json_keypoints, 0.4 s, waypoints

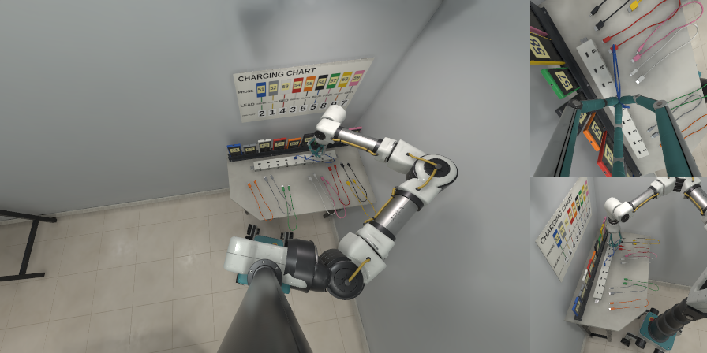R 572 -157 168, 0 0 -100, -81 58 0, 3, tips 0 -7 199, 8 5 200, -6 3 200. Base. Camera 36 4 1099, 35 7 -93, 20 -98 0
{"arm": {"points": [571.8, -157.2, 288.0, 581.0, -163.5, 167.9, 562.4, -150.3, 168.0], "thumb": [0.0, -7.1, 199.4], "index": [8.3, 5.0, 199.8], "middle": [-5.9, 2.8, 199.7]}, "base": [0.0, 0.0, 0.000]}

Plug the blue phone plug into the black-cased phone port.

{"arm": {"points": [520.6, -159.1, 291.0, 528.0, -165.4, 170.9, 513.5, -151.6, 171.0], "thumb": [0.0, -5.7, 198.6], "index": [6.1, 3.7, 199.2], "middle": [-3.9, 2.6, 199.2]}}
